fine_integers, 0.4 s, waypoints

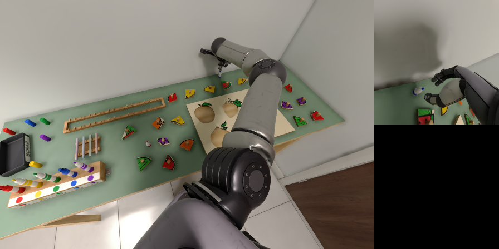R 402 -692 74, 1 -8 -100, 5 -100 8, 29, tips 13 19 104, 20 60 105, 5 60 105, -8 34 55. Base. Head -48 58. Camera 96 -54 580, 35 -39 -85, -75 -66 0
40214,-69217,7385,30572,724,69,2876,1294,1876,10439,2017,5996,10536,548,6028,10489,-831,3364,5521,0,0,0,-8456,10177

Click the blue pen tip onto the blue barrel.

40777,-69457,5569,30574,722,65,2450,1294,2176,10439,2017,5696,10536,548,5628,10489,-829,3363,5531,2,21,1,-8445,10174
